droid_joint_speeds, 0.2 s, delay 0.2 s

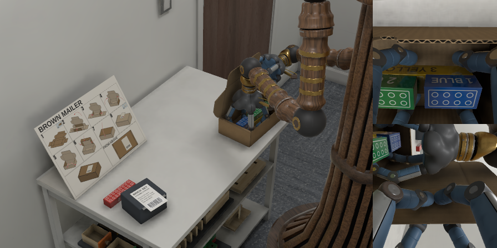R joints -19 14 5 58 86 -94 -68, 496 162 159, -32 95 -3, 62 23 75, 10, tips 0 -15 172, 15 -3 171, -1 15 171, -15 2 173. L joints -16 -20 12 112 4 -91 -16, 388 250 21, 1 0 -100, -94 35 -1, 78, tips 0 49 179, 49 0 179, -1 -49 179, -48 0 179. Torso joints 548. Base. Camera -1182 1297 1445, 72 -35 -60, -45 -89 -1

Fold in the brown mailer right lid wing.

[0.00, 0.00, 0.00, 0.00, 0.00, 0.00, 0.00, 0.93, 0.000, -0.008, 0.003, 0.015, -0.005, 0.007, 0.000, 0.013, 0.006, -0.021, 0.004, 0.009, 0.00, 0.00, 0.00, 0.00, 0.00, 0.00, 0.00, 0.59, 0.000, 0.000, 0.000, 0.000, 0.000, 0.000, 0.000, 0.000, 0.000, 0.000, 0.000, 0.000, 0.000, 0.000, 0.000, 0.00]
